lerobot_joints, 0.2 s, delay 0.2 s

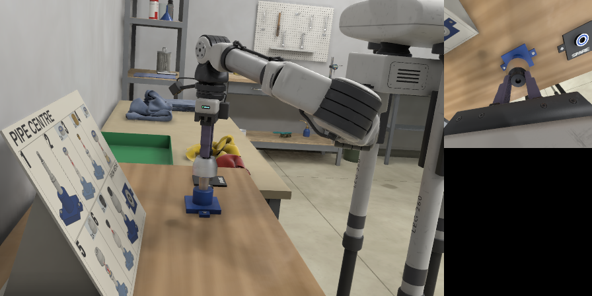R joints -67 101 70 126 -111 -99 132, 596 13 139, 0 0 -100, -26 -97 0, 29. Torso joints 610. Base. Camera 728 1038 386, -16 -96 -23, -99 14 8
{"j1.pos": -67.5, "j2.pos": 101.1, "j3.pos": 69.6, "j4.pos": 126.2, "j5.pos": -111.5, "j6.pos": -99.4, "j7.pos": 132.3, "grip.pos": 26, "t1.pos": 609.9, "forward.pos": 0.0, "left.pos": 0.0, "turn_left.pos": 0.0}

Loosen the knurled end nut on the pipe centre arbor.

{"j1.pos": -70.0, "j2.pos": 108.1, "j3.pos": 72.7, "j4.pos": 126.1, "j5.pos": -115.1, "j6.pos": -92.6, "j7.pos": 90.6, "grip.pos": 0, "t1.pos": 610.3, "forward.pos": 0.0, "left.pos": 0.0, "turn_left.pos": 0.0}
